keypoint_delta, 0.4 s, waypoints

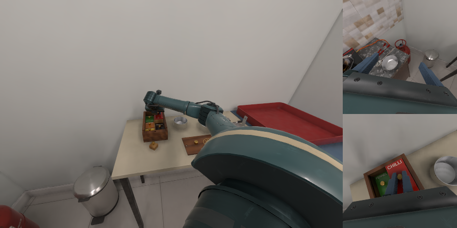R -90 397 681, 7 77 64, 99 0 -10, 14. L -459 92 -191, -73 50 47, 67 38 63, 110. Base. Head -50 31. Camera 495, 0 51 86, 100 0 0

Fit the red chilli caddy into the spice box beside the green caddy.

R500504500514500499487500501 L500500500 B500500500
